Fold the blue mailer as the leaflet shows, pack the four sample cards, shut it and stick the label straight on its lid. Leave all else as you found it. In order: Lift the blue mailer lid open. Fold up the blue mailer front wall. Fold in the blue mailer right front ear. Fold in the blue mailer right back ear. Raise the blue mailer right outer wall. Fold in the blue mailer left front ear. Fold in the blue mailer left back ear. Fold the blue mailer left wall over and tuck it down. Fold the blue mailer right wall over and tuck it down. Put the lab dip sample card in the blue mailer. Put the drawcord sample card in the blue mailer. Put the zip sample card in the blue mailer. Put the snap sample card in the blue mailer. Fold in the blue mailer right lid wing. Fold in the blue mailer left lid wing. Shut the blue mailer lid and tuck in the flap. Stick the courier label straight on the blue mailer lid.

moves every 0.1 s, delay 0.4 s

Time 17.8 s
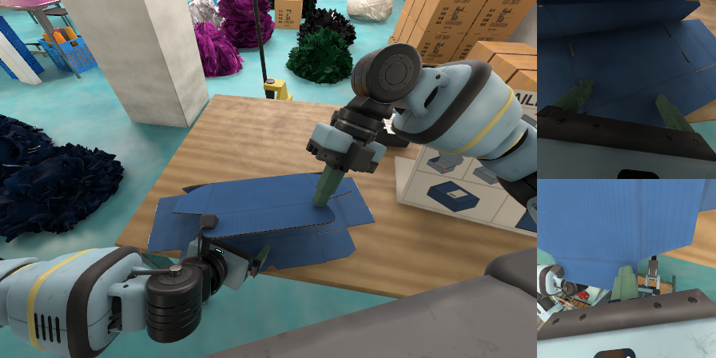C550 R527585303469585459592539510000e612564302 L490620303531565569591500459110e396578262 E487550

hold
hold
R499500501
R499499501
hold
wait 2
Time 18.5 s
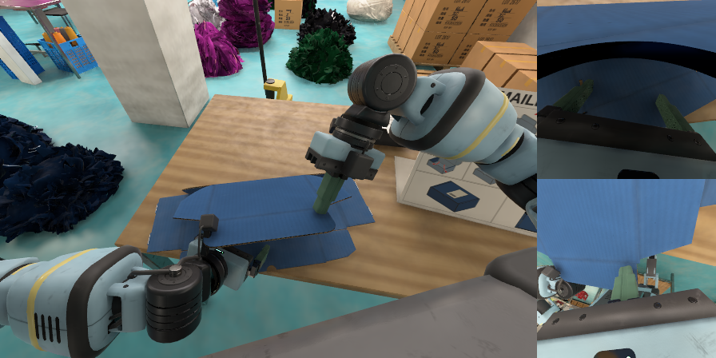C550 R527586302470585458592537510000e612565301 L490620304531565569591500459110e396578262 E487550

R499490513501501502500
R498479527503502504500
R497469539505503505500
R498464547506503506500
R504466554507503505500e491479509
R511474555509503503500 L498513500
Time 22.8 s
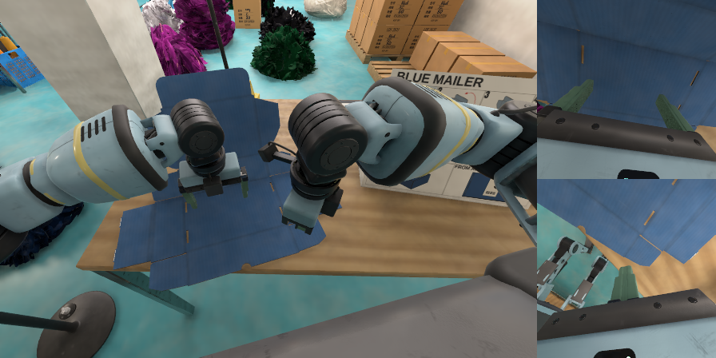C550 R519598299500600500541500591000e595556311 L475611324499600506596500527110e411562278 E487550

R487525488500484501500 L499518500
R492521496500491500500 L499520499
R497517503e498505499 L499520499499500500500
R499510504
hold
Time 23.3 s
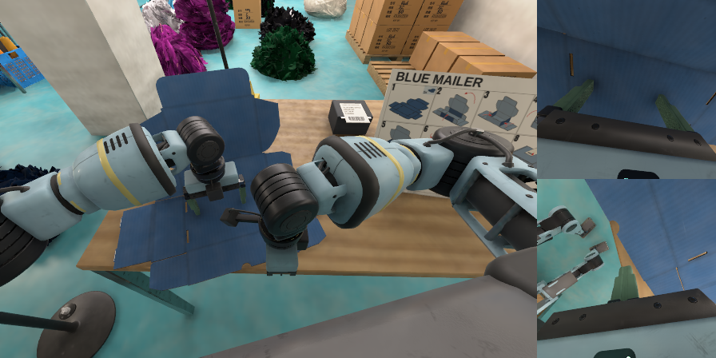C550 R509616289500600500496500600000e582567312 L474621327501600500596499529109e413567277 E487550

R500504503500500500500
hold
hold
R501503506
R501502509
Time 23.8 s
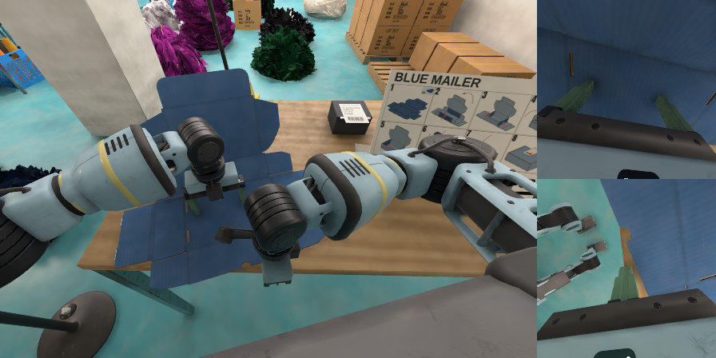C550 R506623288500600500488500599000e579570313 L473622327500600501596499529109e413568278 E487550

R502501512
R502500511
R501496508
R500491507
R500487508
R499485509
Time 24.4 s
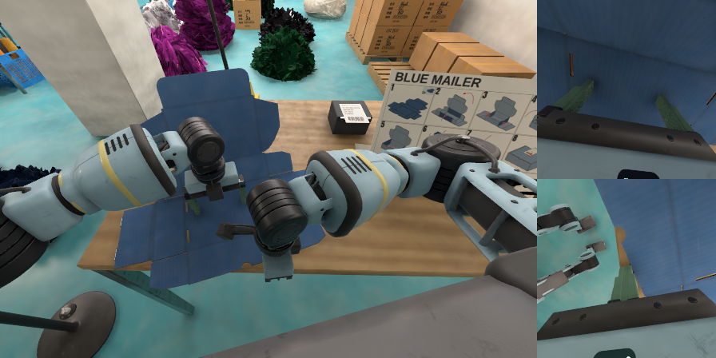C550 R507623290500600500487500599000e581569312 L473621327500600501596499529109e413568278 E487550

R499484510
R498485510
R500497503
R503510495
R503518494
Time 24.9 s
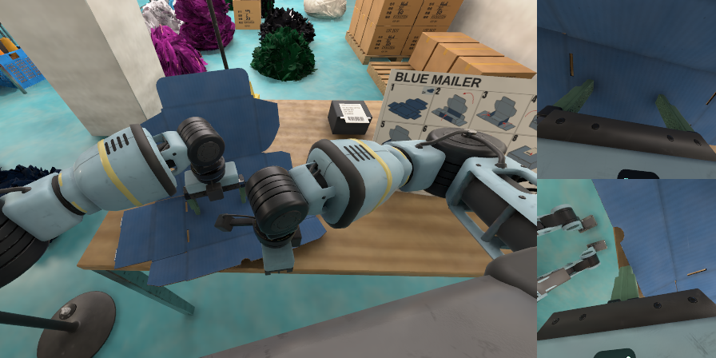C550 R507617291500600499487501599000e581567313 L473621327500600501596499529109e413568278 E487550

R501519498
R499513503
R498503507
R498494507
R498488508
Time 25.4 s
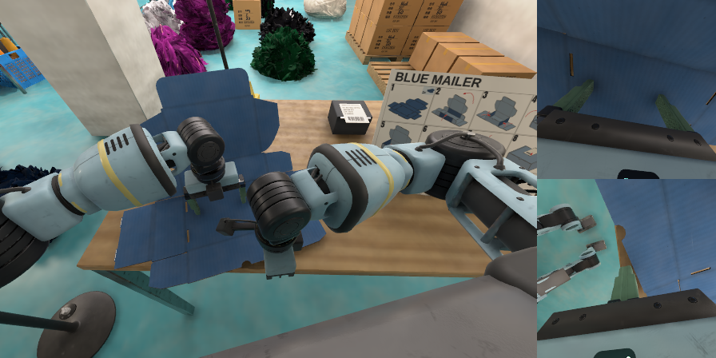C550 R507620289500600500488500599000e581568313 L473621327500600501596499530109e413568278 E487550

R497485509502500501500
R497484511504500502500e499487503
R496484514507500502500e499485504
R495484516509501503500
R494486519509501503500
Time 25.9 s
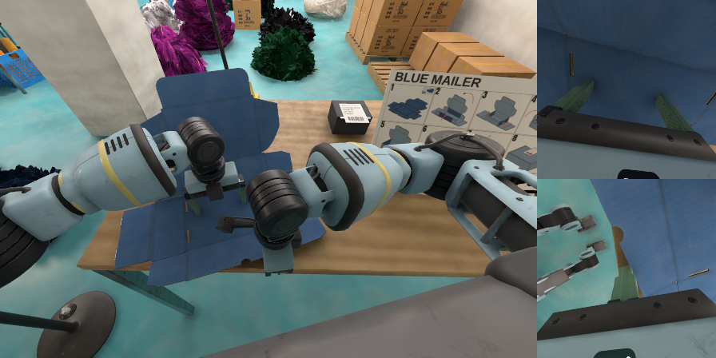C550 R507619291500600500487500599000e581568313 L473621327500600501596499530109e413568278 E487550

R494489522507502503500
R494493526504509507500
R494499528501518512500
R496503529499522514500
R496504529497523515500
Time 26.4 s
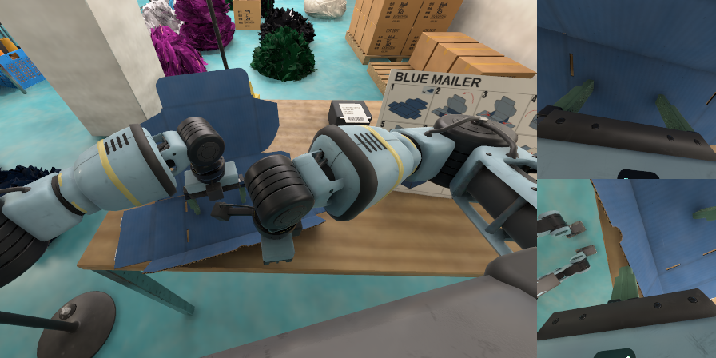C550 R505611297496599512488488598000e580562314 L473621328500600501596499530109e413568278 E487550

R496506528497523515500
R497509527497522515500
R498511526497521514500
R499512523497519513500e517512490
R500508515498513508500
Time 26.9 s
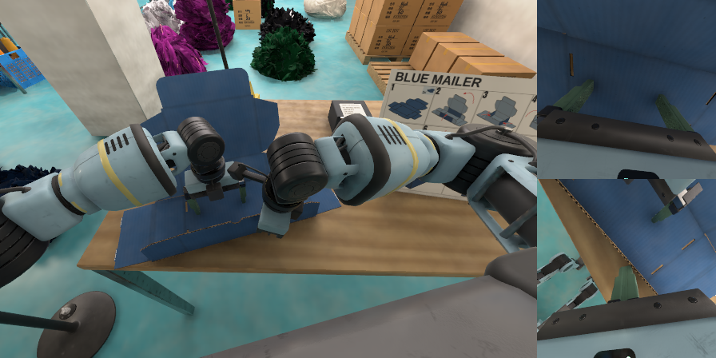C550 R502609309478596515524491597000e589564312 L473621327500600501596499530109e413568278 E487550

R502503506498506502500
R511495495493508500500
R522490484487515499500
R533492475482520498500
R542497472479523498500
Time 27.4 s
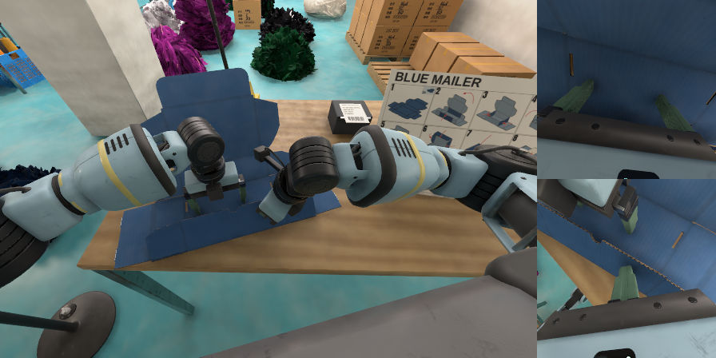C550 R501613317463591518551504586000e598571307 L473621328500600501596499530109e413568278 E487550

R549505480479526498500
R550512490481527498500e545493471
R542513501485523498500
R530510509490518498500
R516506509494510498500
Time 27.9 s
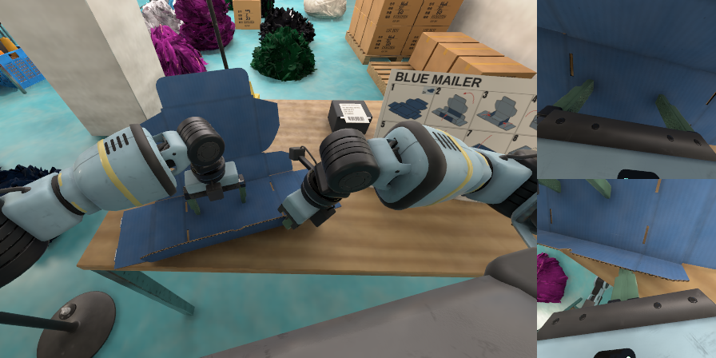C550 R517610306467595503576524561000e609570302 L473621327500600501596499530109e413568278 E487550

hold
hold
R499501501500500500500
hold
R500501502
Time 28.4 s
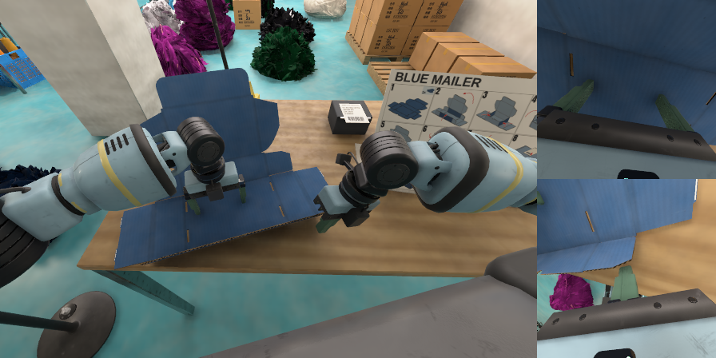C550 R534614307470595494591531528000e625567291 L473621327500600501596499530109e413568278 E487550

hold
hold
R500501503
R499502504
hold
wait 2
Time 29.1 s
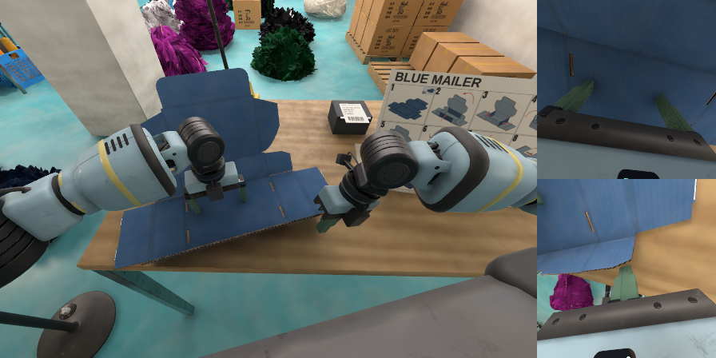C550 R534614307470595494591531528000e625567291 L473621327500600501596499530109e413568278 E487550

R496498514501500502500
R491494528503501503500
R484490534507503506500
R476488534510504508500
R468489525510504507500
R462491514510504504500
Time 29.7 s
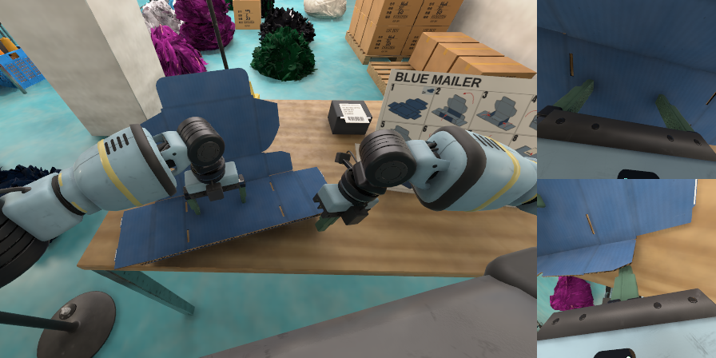C550 R533614309468595495591532528000e624567292 L473621327500600501596499530109e413568278 E487550

R461496501508503499500e467504522
R464500490506502494500
R473502486504501493500
R482503487502500495500
R492504493501500497500
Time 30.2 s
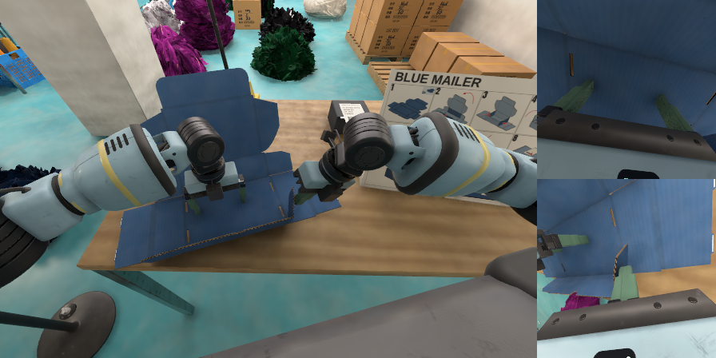C550 R519608323459590512589536528000e615570298 L473621327500600501596499530109e413568278 E487550

R498501501500500499500
R501496516498499501500
R503492531497499502500
R511491545497500503500
R520494553498500502500
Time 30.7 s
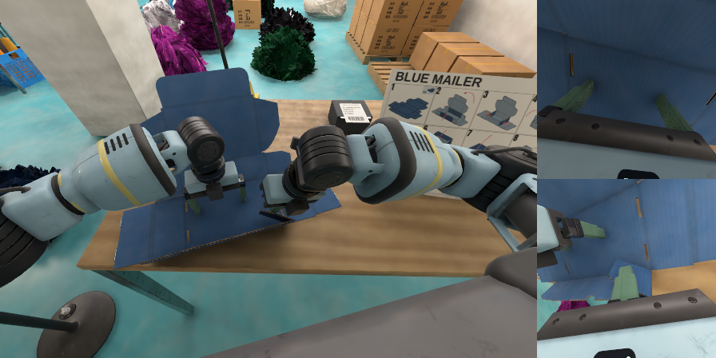C550 R506608316468593519592526529000e600571306 L473621327500600501596499530109e413568278 E487550

R530502554500500501500e518492493
R537510552503501500500e520495491
R538514553504501500500e515499492
R531516554504501500500e506502496
R512519556504502500500e488504505
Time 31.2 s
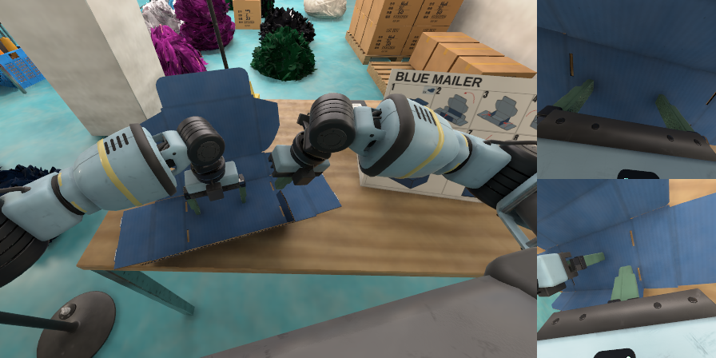C550 R511604334465592516591530528000e604568306 L473621327500600501596499530109e413568278 E487550

R493523554504502500500e472508512
R485520545504501500500e469507513
R484515532503501501500
R477508511500500505500
R471502491496500509500
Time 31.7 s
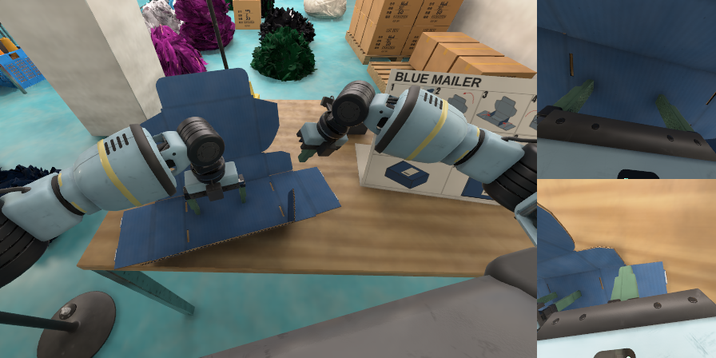C550 R527611363465591522592528528000e607568304 L473621327500600501596499530109e413568278 E487550

R477492476494500510500
R486483466494499509500
R485481458494497506500
R480483458494497503500
R470489467e493496504
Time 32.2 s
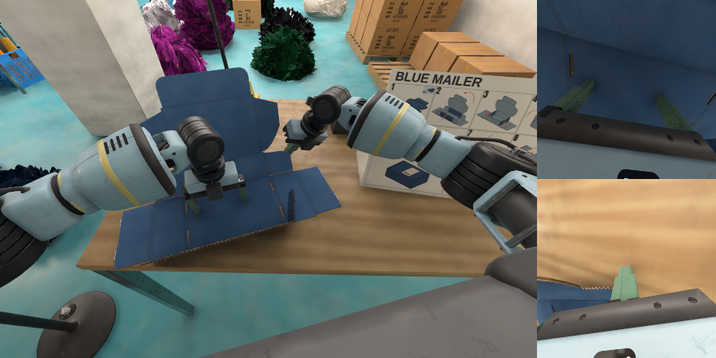C550 R517617373459588523590535528000e596571308 L473621327500600501596499530109e413568278 E487550

R464495478498499499500
R464502489
R470508497499500499500
R482507502500500499500
hold
